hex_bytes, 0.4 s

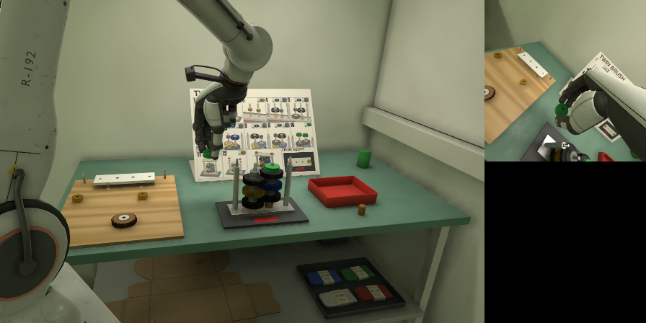R -67 292 843, 0 100 1, -43 -1 90, 30, tips 22 41 176, 34 93 178, 9 92 177, -14 60 80, -31 59 73. Base. Camera 459, 2 36 93, 100 -5 0

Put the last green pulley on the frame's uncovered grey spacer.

4F955C63B8007FE9D7E25800800800800800800800800800800800800800800800800800800
